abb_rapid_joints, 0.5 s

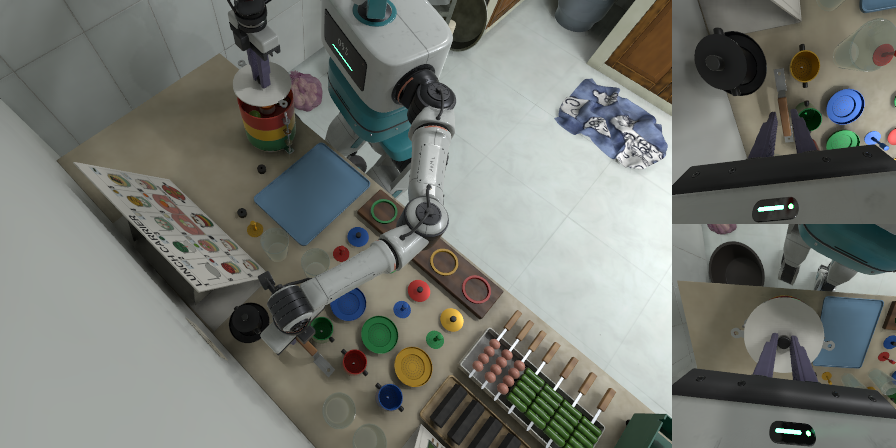R joints 128 28 -95 110 125 -91 68, 340 -76 232, 1 0 -100, -22 97 0, 23. L joints 97 55 -92 52 -89 96 -75, 540 516 98, 0 0 -100, -95 -30 0, 26. Torso joints 278. Base. Camera 568 676 1045, -23 -34 -91, -88 48 4
T_ROB_R: MoveAbsJ [127.7,27.9,-95.2,110.1,125.1,-90.9,67.9], vmax, fine, tool0;
T_ROB_R: g_MoveTo 22.7;
T_ROB_L: MoveAbsJ [97.0,55.0,-91.7,52.4,-89.1,95.7,-75.0], vmax, fine, tool0;
T_ROB_L: g_MoveTo 25.8;
Set_torso [278.4];
Set_base [0.0,0.0,0.0];

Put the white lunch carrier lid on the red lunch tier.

T_ROB_R: MoveAbsJ [126.6,28.3,-95.7,111.9,124.3,-89.7,68.9], vmax, fine, tool0;
T_ROB_R: g_MoveTo 0.0;
T_ROB_L: MoveAbsJ [97.0,55.0,-91.7,52.5,-89.1,95.6,-74.9], vmax, fine, tool0;
